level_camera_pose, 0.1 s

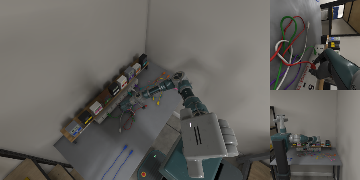R -121 1053 524, -56 71 42, -61 -2 -79, 6, tips 15 31 125, 16 60 126, 7 45 62, -11 43 56, -22 42 51. Base. Camera 1119, 0 83 55, 100 0 0
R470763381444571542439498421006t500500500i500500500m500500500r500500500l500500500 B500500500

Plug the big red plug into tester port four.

R469766381447574540438498422000t502512497i502488496l501499501
